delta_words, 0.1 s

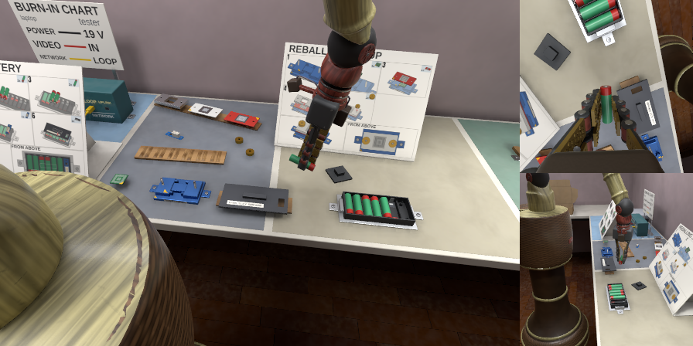R 119 459 535, -16 99 2, -45 -5 -89, 17. Base. Camera 569, 1 69 73, 100 -2 0

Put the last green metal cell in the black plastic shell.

R right 64 down 1 near 21 tipnear 3 cw 15 tipleft 1 close 17 B500500500
